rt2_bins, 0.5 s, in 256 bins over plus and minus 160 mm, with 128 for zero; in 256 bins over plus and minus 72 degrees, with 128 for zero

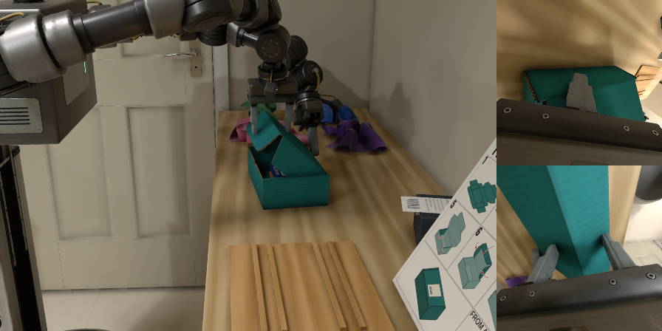R 577 31 161, -1 17 -98, -99 -11 -1, 70. L 696 108 72, 6 -57 -82, 9 -82 57, 0. Base. Camera 484 -1281 538, 3 94 -34, 100 -3 -1

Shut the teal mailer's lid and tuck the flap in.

0 126 127 112 130 110 128 125 128 128 128 128 128 128 255 128 128 128
